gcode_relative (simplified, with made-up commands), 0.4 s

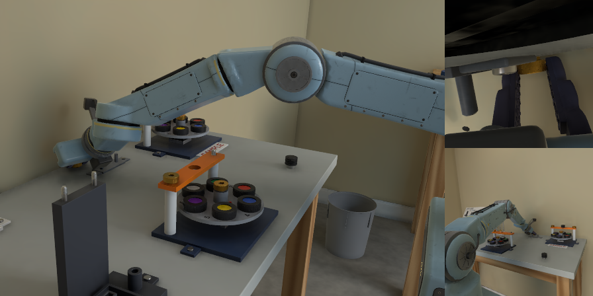R 869 164 16, 73 -28 -62, 35 94 -2, 22. Base. Camera 224 867 367, 39 -86 -32, -90 -43 5

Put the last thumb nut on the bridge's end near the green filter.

G91 G1 X-19.8 Y0.7 Z50.4 A0.0 B0.0 C-1.4 S12.9
